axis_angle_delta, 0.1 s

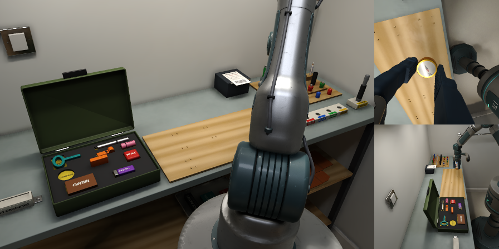R 430 -359 969, -9 4 -99, -86 50 10, 43. Base. Camera -265 309 1572, 73 -37 -57, -44 -90 2

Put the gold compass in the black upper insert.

position: 0.6 6.2 1.6; rotation: 0.30 -0.06 -0.95 0.9; gripper: 4.1
base: 0.0 0.0 0.0
